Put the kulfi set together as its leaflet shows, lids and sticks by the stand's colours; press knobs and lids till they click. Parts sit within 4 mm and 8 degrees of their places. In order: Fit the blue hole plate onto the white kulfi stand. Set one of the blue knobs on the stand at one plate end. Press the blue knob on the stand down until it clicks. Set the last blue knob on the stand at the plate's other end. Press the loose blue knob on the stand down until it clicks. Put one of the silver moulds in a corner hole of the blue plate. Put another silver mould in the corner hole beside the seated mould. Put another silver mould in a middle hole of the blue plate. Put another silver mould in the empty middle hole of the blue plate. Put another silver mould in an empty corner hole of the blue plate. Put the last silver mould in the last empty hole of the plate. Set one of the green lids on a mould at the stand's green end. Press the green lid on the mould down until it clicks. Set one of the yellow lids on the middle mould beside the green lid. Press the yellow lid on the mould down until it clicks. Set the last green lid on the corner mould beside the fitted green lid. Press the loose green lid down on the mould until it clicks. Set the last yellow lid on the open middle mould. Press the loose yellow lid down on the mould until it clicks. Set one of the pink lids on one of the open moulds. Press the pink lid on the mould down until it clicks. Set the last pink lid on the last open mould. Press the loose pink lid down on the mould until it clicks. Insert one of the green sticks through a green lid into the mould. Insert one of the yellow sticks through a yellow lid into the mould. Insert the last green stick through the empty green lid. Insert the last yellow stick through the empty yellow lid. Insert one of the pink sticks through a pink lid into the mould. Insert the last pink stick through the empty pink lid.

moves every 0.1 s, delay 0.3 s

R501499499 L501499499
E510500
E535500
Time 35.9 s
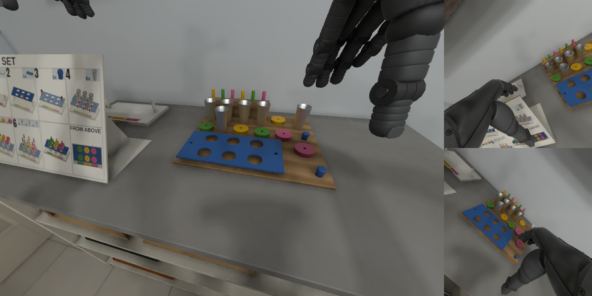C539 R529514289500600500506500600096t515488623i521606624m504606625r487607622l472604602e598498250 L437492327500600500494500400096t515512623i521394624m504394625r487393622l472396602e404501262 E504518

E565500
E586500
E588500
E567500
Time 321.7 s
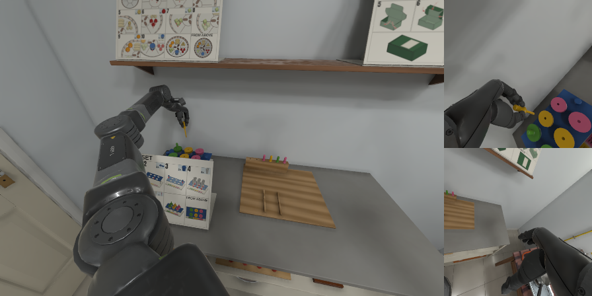C536 R608519243500600500576500565096t515488623i521606624m504606625r487607622l472604602e613523173 L445597443500600500458500409007t515465625i524445626m507442625r490460564l479461558e426557345 E550535

L502528497
L501522498
L501513499
L501506499
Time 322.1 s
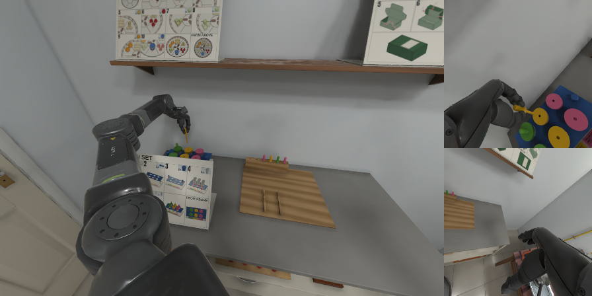C536 R608519243500600500576500565096t515488623i521606624m504606625r487607622l472604602e614523173 L446608441499600499458499409007t515465625i524445626m507442625r490460564l479461558e424558343 E550535

L501502499
hold
hold
L501499499
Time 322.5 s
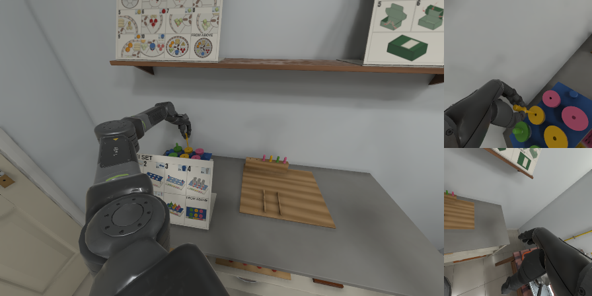C536 R608519243500600500576500565096t515488623i521606624m504606625r487607622l472604602e614523173 L446615441499600499458499409007t515465625i524445626m507442625r490460564l479461558e424559343 E550535

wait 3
L500502498
L500505498
L500508498
L500507499
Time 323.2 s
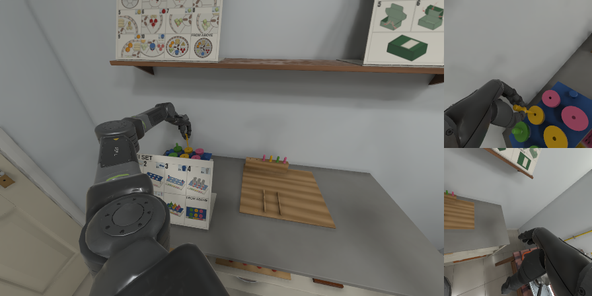C536 R608519243500600500576500565096t515488623i521606624m504606625r487607622l472604602e613523173 L446616441499600499458499409007t515465625i524445626m507442625r490460564l479461558e424559343 E550535

L500504499
hold
L501499499
hold
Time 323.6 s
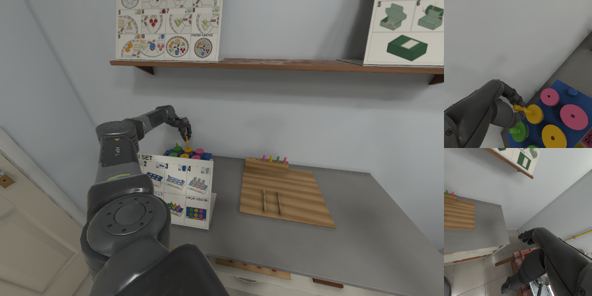C536 R608519243500600500576500565096t515488623i521606624m504606625r487607622l472604602e614523173 L445619440499600499458499409007t515465625i524445626m507442625r490460564l479461558e424560344 E550535

hold
L501510499
L501522499
L501528499
L500525499
L501520499
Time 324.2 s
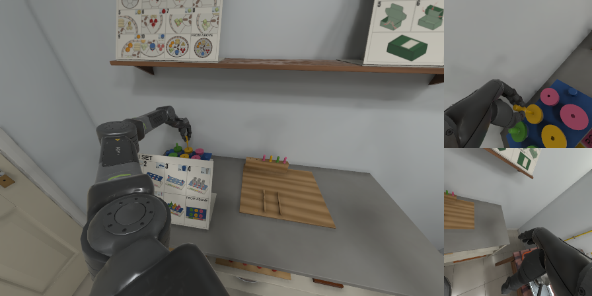C536 R608519243500600500576500565096t515488623i521606624m504606625r487607622l472604602e613523173 L446620441499600499458499409007t515465625i524445626m507442625r490460564l479461558e424560344 E550535

L501515499
L500507499
hold
hold
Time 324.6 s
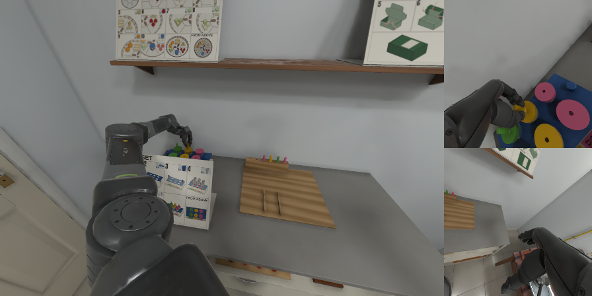C536 R608519243500600500576500565096t515488623i521606624m504606625r487607622l472604602e613523173 L446632440499600499458499409007t515465625i524445626m507442625r490460564l479461558e427563345 E550535

hold
Lt500498500i500501500
Lt499500500i500501500m500501500
Lt500501500i500499500m500499500
Lt500502500i500498500m500498500
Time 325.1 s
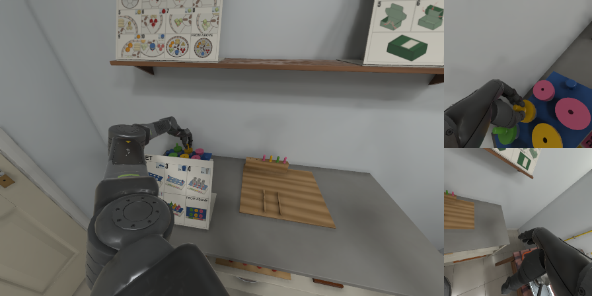C536 R608519243500600500576500565096t515488623i521606624m504606625r487607622l472604602e613523173 L445634441499600499458499409007t515465625i524445626m507442625r490460564l479461558e427564346 E550535

Lt500502500i500497500m500497500
Lt500503500i500497500m500497500
Lt501506500i500491500m500494500r500500501l500500501
Lt501504500i500493500m500496500r500500502
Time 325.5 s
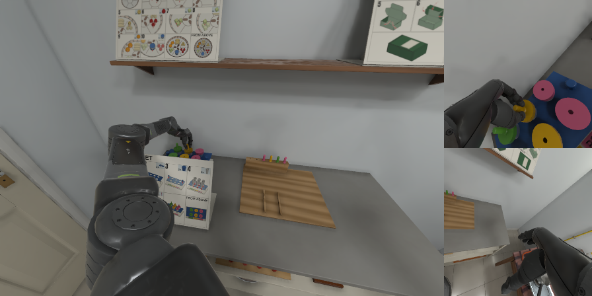C536 R608519243500600500576500565096t515488623i521606624m504606625r487607622l472604602e613523173 L445634440499600499458499409009t514466625i524444626m507441625r490460564l479461558e427564345 E550535

Ll500500502
hold
hold
hold
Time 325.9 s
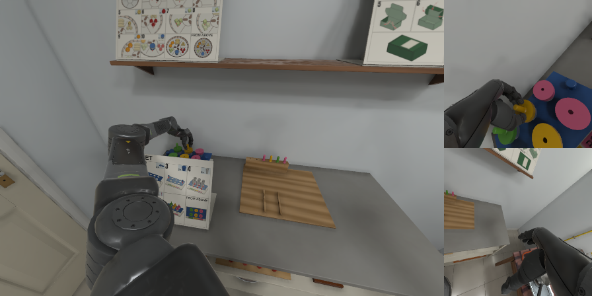C536 R608519243500600500576500565096t515488623i521606624m504606625r487607622l472604602e613523173 L445634440499600499458499409021t515472625i524435626m507435625r490460565l479461558e427564345 E550535

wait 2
L501492499
L501481499
L501469499
L501463498
L501464498
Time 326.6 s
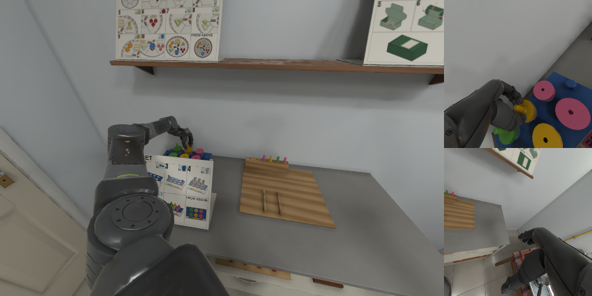C536 R608519243500600500576500565096t515488623i521606624m504606625r487607622l472604602e613523173 L446632440499600499458499409022t515472625i524435626m507435625r490460566l479461560e427563345 E550535

L500472499
L501482499
hold
L501497499
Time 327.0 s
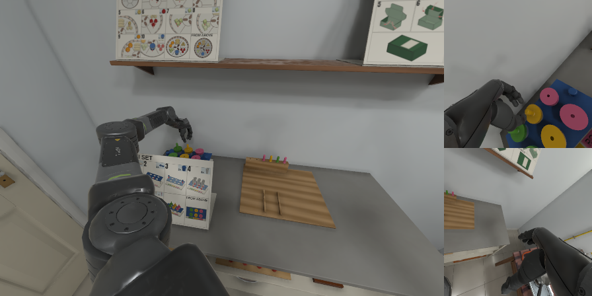C536 R608519243500600500576500565096t515488623i521606624m504606625r487607622l472604602e614523173 L446617441499600500458499409022t515472625i524435626m507435625r490460566l479461560e423560343 E550535

hold
hold
B501499500
B506493500
B515481500
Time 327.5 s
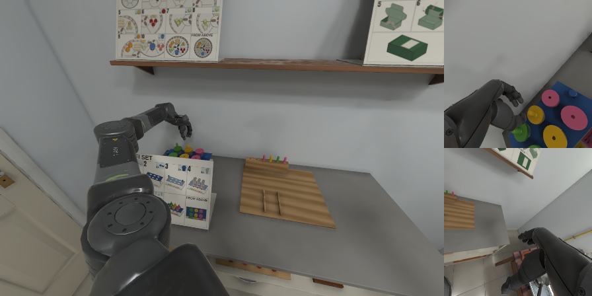C536 R608519243500600500576500565096t515488623i521606624m504606625r487607622l472604602e613523173 L446616440499600499458499409022t515472625i524435626m507435625r490460566l479461560e423559343 E550535

B524469500
B531461499
B533459499
B530462499
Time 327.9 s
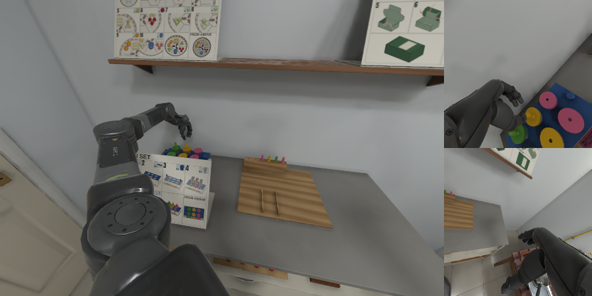C536 R608518243501600500576499565096t515488623i521606624m504606625r487607622l472604602e615523172 L447616440500600499459499409022t515472625i524435626m507435625r490460566l479461560e424559343 E550535

B523471500
B512485500
hold
hold
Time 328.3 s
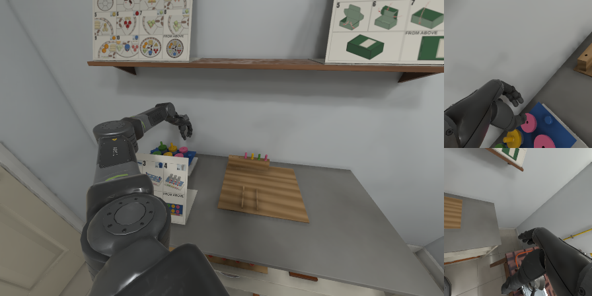C536 R608520243499600500576501565096t515488623i521606624m504606625r487607622l472604602e609524174 L445615440498600500458499409022t515472625i524435626m507435625r490460566l479461560e418559344 E550535

hold
hold
hold
L507496498500500501500
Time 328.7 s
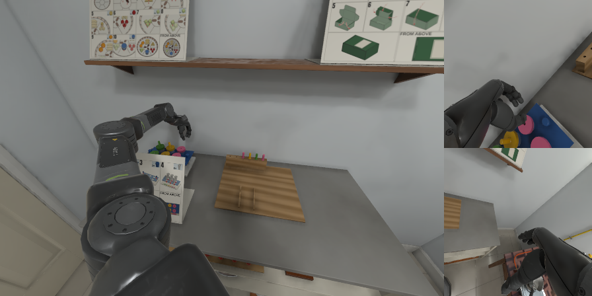C536 R607519243500600500576500565096t515488623i521606624m504606625r487607622l472604602e615523173 L445616440499600499459499409022t515472625i524435626m507435625r490460566l479461560e425559343 E550535

hold
hold
hold
hold
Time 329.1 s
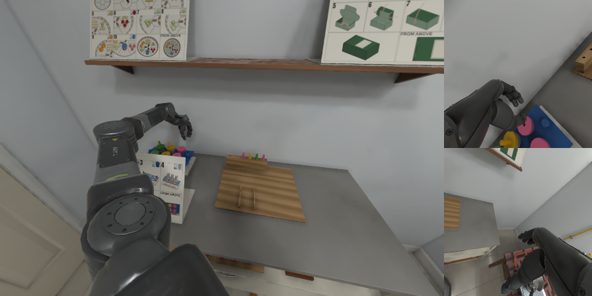C536 R608520243499600500576500565096t515488623i521606624m504606625r487607622l472604602e613523173 L446615440499600499458499409022t515472625i524435626m507435625r490460566l479461560e422559343 E550535

L513499497500501500500t500501500i500499500m500499500
L527499495500502500500
L541499493500504500500
L549500492501505500500
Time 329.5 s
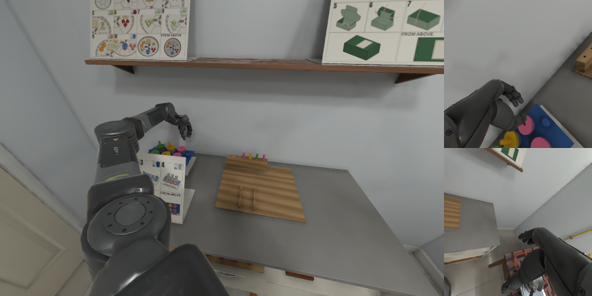C536 R607519243500600500576500565096t515488623i521606624m504606625r487607622l472604602e614523173 L446616440499600499459499409022t515472625i524435626m507435625r490460566l479461560e424560343 E550535

L554502492501505500500
L555502492500505500500
L555502492500505500500
L555501491500505499500
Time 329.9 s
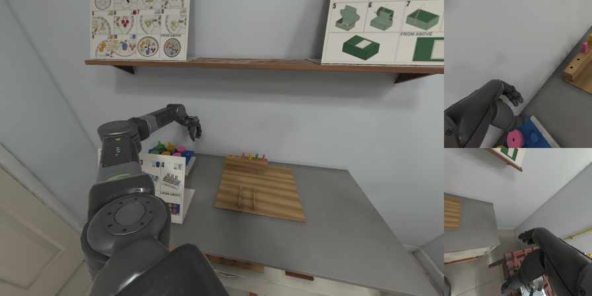C536 R608519243500600500576500565096t515488623i521606624m504606625r487607622l472604602e613523173 L462616438499600500454499411023t515472625i524434626m507434625r490460566l479461560e425560344 E550535

L555501491500506499500
L555501491500506500500
L555501491500505500500
L555501491500505500500e529503510
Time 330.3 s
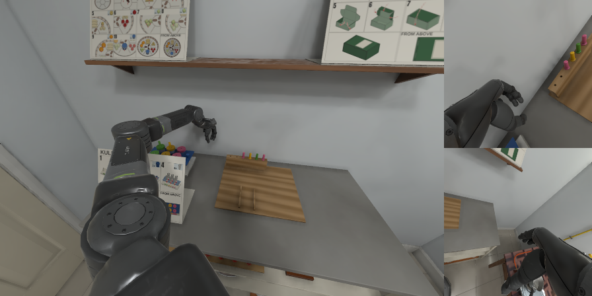C536 R608519243500600500576500565096t515488623i521606624m504606625r487607622l472604602e613523173 L485618435499600499447499415023t515472625i524434626m507434625r490460566l479461560e431562348 E550535

L555502491500505499500e531501510
L554501491501505499500
L554502491501505500500
L554501491500505500500
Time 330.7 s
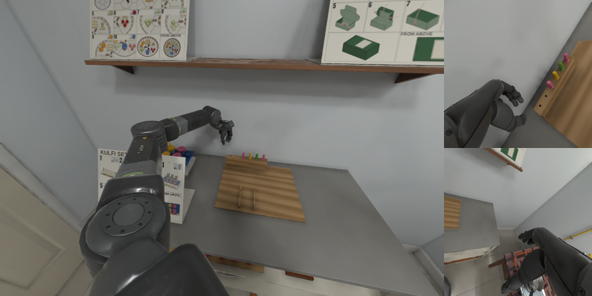C536 R607519243500600500576500565096t515488623i521606624m504606625r487607622l472604602e613523173 L507619432499600499441499419023t515472625i524434626m507434625r490460566l479461560e442564352 E550535

L555501491500506500500
L554501491501506500500
L548502492501505500500
L541504492500504499500
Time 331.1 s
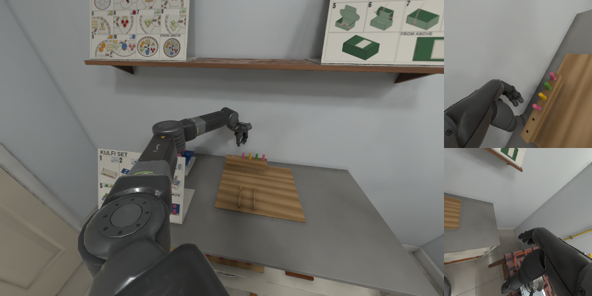C536 R607519243500600500576500565096t515488623i521606624m504606625r487607622l472604602e613523173 L532620429500600499434499425023t515472625i524434626m507434625r490460566l479461560e461565356 E550535

L529508494500503499500
L517511496
L507510498
L502508499
